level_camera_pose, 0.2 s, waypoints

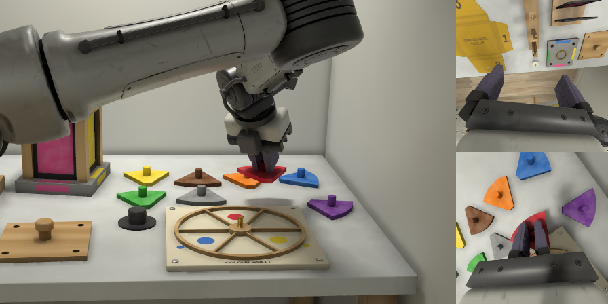R 73 340 1130, 22 87 45, 90 0 -44, 13. L -564 131 972, 2 100 1, 98 -1 -18, 94. Camera 420, 1 28 96, 100 -3 0
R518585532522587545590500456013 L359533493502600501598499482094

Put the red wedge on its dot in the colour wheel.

R511585519521587545590500456000
